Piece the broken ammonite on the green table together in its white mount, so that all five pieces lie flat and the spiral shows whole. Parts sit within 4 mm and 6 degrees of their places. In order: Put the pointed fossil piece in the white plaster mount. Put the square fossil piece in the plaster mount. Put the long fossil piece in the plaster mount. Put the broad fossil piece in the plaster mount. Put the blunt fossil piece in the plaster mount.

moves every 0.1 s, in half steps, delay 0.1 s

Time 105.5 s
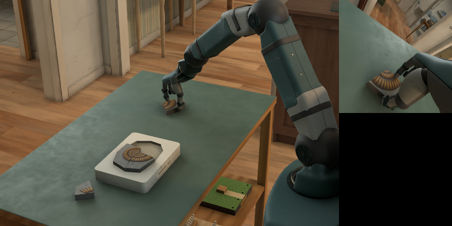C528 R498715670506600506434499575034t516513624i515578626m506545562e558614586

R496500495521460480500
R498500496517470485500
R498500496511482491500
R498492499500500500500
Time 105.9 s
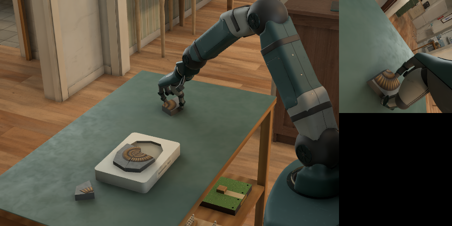C528 R498715670515597520420500560034t516513624i515578626m506545562e558614585

R501482503489518509500
R503470507480536518500
R504466505477544523500
R503476502484530516500
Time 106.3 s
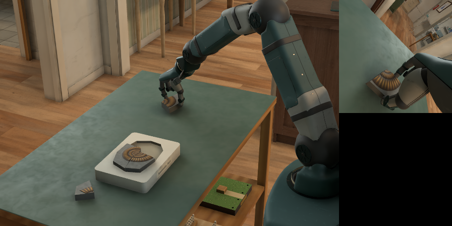C528 R498711670507600507434499575034t515513624i515578626m506545562e560613585

R502490501494512506500
hold
hold
R498492489500498500500
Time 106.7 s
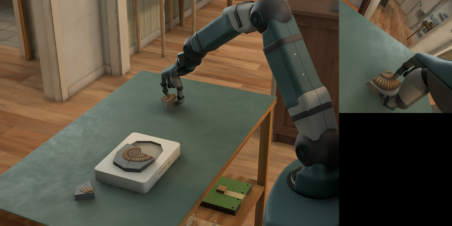C528 R498710670504600503438500578034t515513624i515578626m506545562e560613584

R495486472500496500500
R491482448501492498500
R487482426501488498500
R481480400500484500500
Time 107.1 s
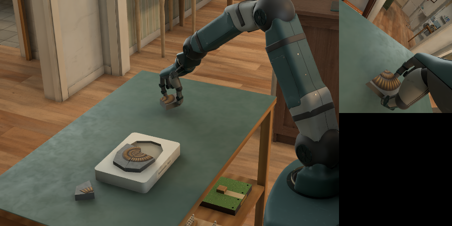C528 R497707662504600504435500576034t515513624i515578626m506545562e561610581

R476480378500480500500
R476482368500476500500
R474484367500476500500
R472486363500474500500
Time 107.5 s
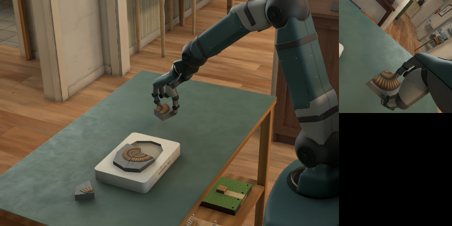C528 R493703637504600506424499565033t515513624i515578626m506545562e566603567

R472486363498472499500
R472488363498470499500
R471492367500470500500
R474494384500474500500
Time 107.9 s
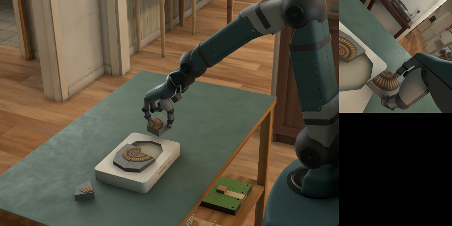C528 R488701609503600508412499548033t515513624i515578626m506545562e573599555

R480498404498478499500
R485502429498484499500
R490506454500490500500
R491504477
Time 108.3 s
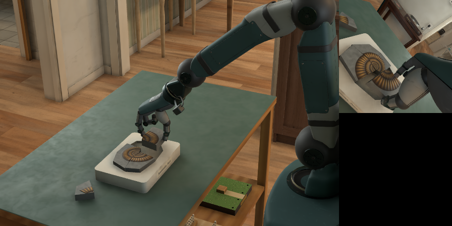C528 R484701592502600508406499534033t515513624i515578626m506545562e576598549

R495502489
R499500494498500499500
R499498497
hold
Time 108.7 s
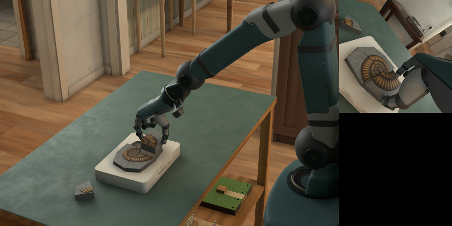C528 R484702590502600508406499533033t515513624i515578626m506545562e576598549

hold
R500504500502498501500
R500508500503496499500t502511499
R500512500
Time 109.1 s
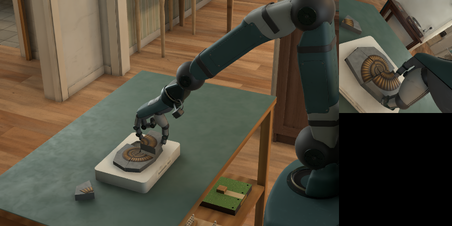C528 R484702590502600509405499532033t515513624i515578626m506545562e576598549

R500512500
R500512500
R500510500
R497506498
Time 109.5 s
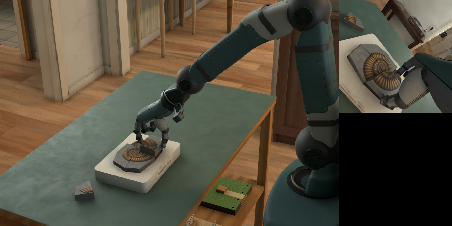C528 R484705590502600509405499532034t516513624i515578626m506545562e574598550

R496504495
hold
R498500499
R498500499500500500500
